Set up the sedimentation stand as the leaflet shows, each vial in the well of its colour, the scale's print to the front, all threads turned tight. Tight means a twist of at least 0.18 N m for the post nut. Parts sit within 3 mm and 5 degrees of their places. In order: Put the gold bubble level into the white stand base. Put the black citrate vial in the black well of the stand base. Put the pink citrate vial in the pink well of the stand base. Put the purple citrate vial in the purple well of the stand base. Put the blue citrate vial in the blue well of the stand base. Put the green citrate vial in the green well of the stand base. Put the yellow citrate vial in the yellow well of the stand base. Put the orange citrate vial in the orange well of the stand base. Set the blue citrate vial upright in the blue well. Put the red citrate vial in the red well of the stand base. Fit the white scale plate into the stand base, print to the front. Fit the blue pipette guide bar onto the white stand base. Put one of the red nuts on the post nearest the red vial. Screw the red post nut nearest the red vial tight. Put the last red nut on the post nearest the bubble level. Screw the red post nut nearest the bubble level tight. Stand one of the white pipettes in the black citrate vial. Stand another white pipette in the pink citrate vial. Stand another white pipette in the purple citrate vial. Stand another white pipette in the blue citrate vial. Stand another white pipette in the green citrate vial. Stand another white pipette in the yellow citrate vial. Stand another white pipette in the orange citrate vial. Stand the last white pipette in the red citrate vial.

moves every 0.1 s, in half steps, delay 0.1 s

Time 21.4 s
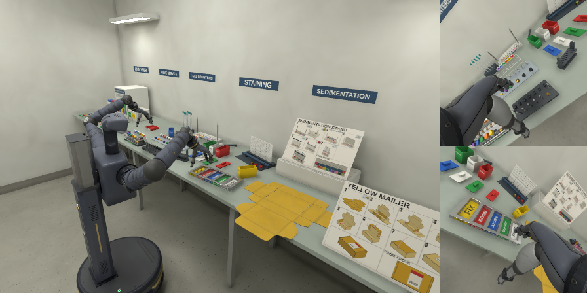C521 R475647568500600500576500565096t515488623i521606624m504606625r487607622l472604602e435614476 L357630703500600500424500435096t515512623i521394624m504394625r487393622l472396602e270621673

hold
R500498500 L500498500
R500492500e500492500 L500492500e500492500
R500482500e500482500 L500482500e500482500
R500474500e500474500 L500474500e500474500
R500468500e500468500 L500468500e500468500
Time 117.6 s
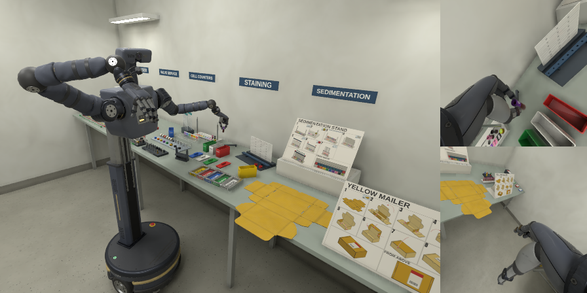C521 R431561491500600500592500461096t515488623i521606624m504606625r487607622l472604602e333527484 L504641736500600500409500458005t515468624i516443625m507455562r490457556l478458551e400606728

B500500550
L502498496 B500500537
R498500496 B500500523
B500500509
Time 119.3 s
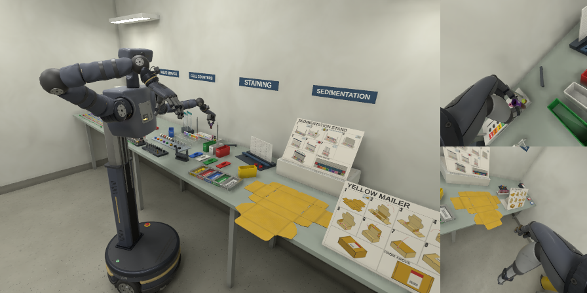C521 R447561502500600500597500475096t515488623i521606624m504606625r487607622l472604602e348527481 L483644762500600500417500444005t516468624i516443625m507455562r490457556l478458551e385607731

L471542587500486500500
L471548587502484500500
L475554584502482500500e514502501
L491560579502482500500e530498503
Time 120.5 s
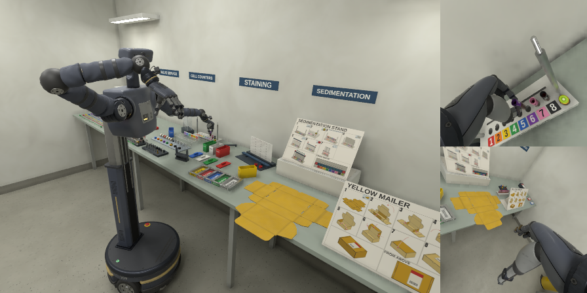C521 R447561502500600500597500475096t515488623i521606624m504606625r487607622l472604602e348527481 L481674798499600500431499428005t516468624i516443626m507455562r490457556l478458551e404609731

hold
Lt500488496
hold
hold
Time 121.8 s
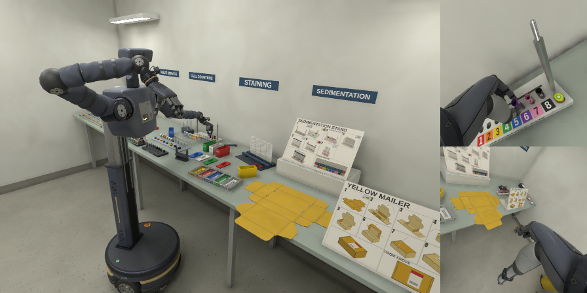C521 R447561502500600500597500475096t515488623i521606624m504606625r487607622l472604602e348527481 L481679796508600495431502427005t515468624i516443626m507455562r490457556l478458551e403614728

hold
hold
Lt501491498i501508498
Lt500497499i500503499
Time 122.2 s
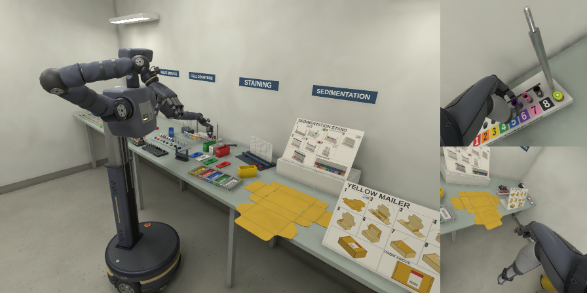C521 R447561502500600500597500475096t515488623i521606624m504606625r487607622l472604602e348527481 L481681795508600495431502427005t515468624i516442626m507455562r490457556l478458551e403614728

L500498500t500501500i500499500
Lt500502500i500498500
Lt500503500i500497500
Lt500504500i499496500
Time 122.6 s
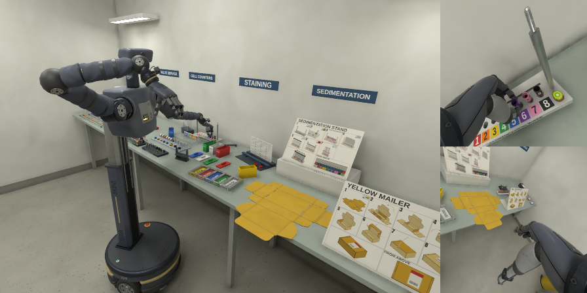C521 R447561502500600500597500475096t515488623i521606624m504606625r487607622l472604602e348527481 L481681795508600495431502427008t515470624i516440626m507455562r490457556l478458551e403614728

Lt500505500i499493500m500501505r500502504l501502503
Lt500502500m500501504r500501504l500501503
Lm500501507r500502507l500501504
Lm500500504r500500504l500501502
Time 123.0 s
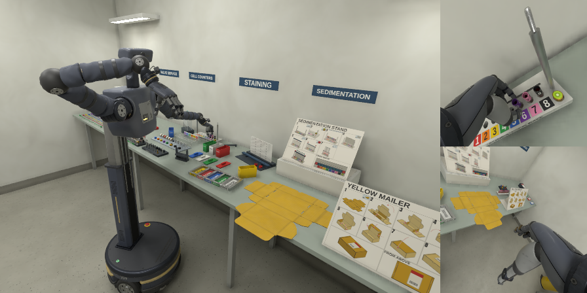C521 R447561502500600500597500475096t515488623i521606624m504606625r487607622l472604602e348527481 L480681796508600495431502427015t514474624i515433626m507456566r490458559l478459554e403614728

Lm500499504r500500503l500500502
Lm500500502r500500502l501502503
L500496500m499500502r500500502
L500486500m499500502r500500502l501501503
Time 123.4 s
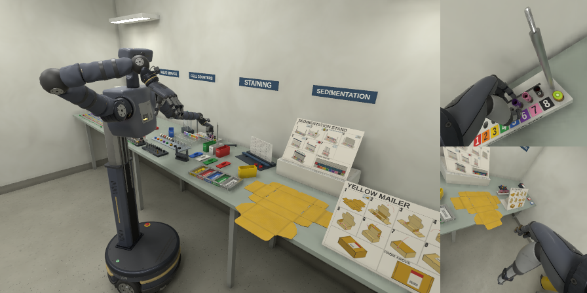C521 R447561502500600500597500475096t515488623i521606624m504606625r487607622l472604602e348527481 L481681796508600495431502427015t514474624i515433626m507456571r490459564l478461557e403614728

L500474500m500500502
L500468498m500500502r500501501
L499468492
L500470474m500500501
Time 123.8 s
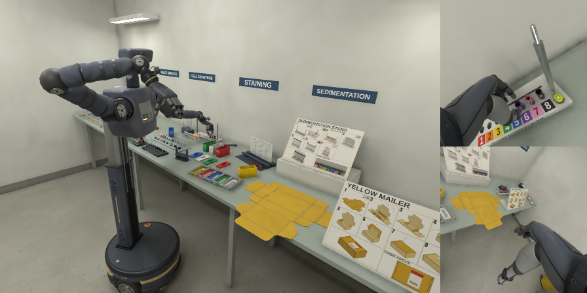C521 R447561502500600500597500475096t515488623i521606624m504606625r487607622l472604602e348527481 L481675795508600495431502427015t514474624i515432626m506456573r490460566l479461559e400612729

L500470456
L503466436502504502500
L503458419503506506500
L507456411503506506500
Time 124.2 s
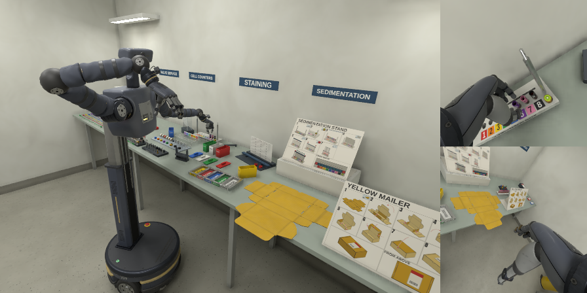C521 R447561502500600500597500475096t515488623i521606624m504606625r487607622l472604602e348527481 L481668784507600497430502429015t514474624i515432626m506456574r490460566l479461559e390612729

L508456411503508506500e472494500
L515458412503508506500e484492503
L521458414503506506500e499492506
L525464418503506506500
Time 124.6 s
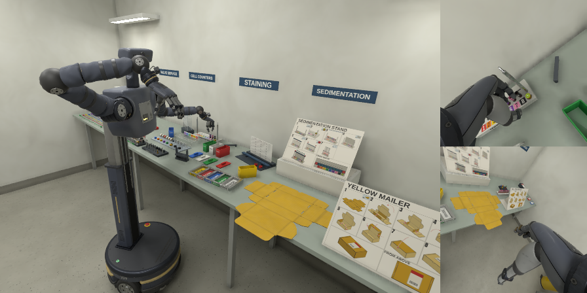C521 R447561502500600500597500475096t515488623i521606624m504606625r487607622l472604602e348527481 L483659766503600499427501432015t514474624i515432626m506456574r490460566l479461559e386611729

L528470425
L523478444500502502500
L515486465
L509494483
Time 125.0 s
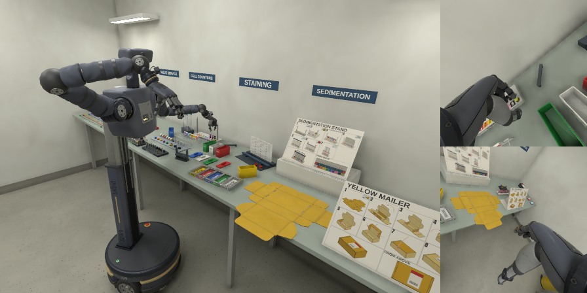C521 R447561502500600500597500475096t515488623i521606624m504606625r487607622l472604602e348527481 L488653752500600501425501434015t514474624i515432626m506456574r490460566l479461559e389611730

hold
hold
hold
B500500499
B500500493
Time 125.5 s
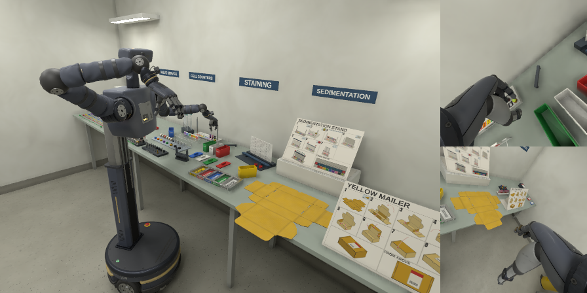C521 R447561502500600500597500475096t515488623i521606624m504606625r487607622l472604602e348527481 L489652750500600500425500434015t514474624i515432626m506456574r490460566l479461559e390611730

B500500480
R498500498 B500500465
L502498496 B500500452
B500500442
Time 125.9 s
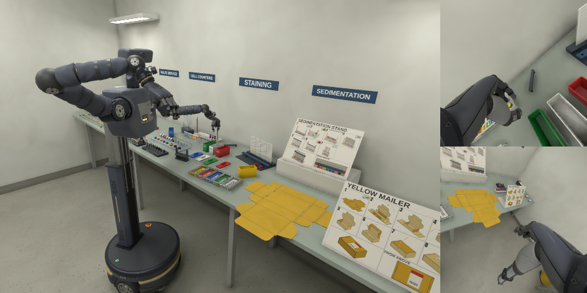C521 R441561498500600500595500470096t515488623i521606624m504606625r487607622l472604602e341528482 L496653744500600500422500438015t514474624i515432626m506456574r490460566l479461559e396611729

L502498496500502500500 B500500434
R498500498 B500500428
B500500426
B500500426
